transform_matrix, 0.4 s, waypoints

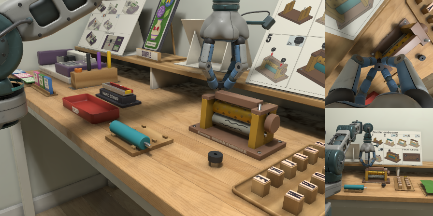R 657 -237 122, 0 0 -100, -100 8 0, 25, tips 0 -21 158, 23 0 158, 0 23 158, -22 0 157. Base. Camera 87 -639 280, 65 69 -32, 73 -69 1
matrix: -0.077 -0.997 0.002 0.657 -0.997 0.077 0.001 -0.237 -0.001 -0.002 -1.000 0.122; gripper: 0.025; thumb: 0.000 -0.021 0.158; index: 0.023 0.000 0.158; middle: 0.000 0.023 0.158; ring: -0.022 0.000 0.157
base: 0.000 0.000 0.000

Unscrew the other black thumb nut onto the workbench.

matrix: -0.019 -1.000 0.000 0.657 -1.000 0.019 0.000 -0.237 0.000 0.000 -1.000 0.122; gripper: 0.007; thumb: 0.000 -0.013 0.153; index: 0.004 0.000 0.149; middle: 0.000 0.007 0.151; ring: -0.009 0.000 0.151
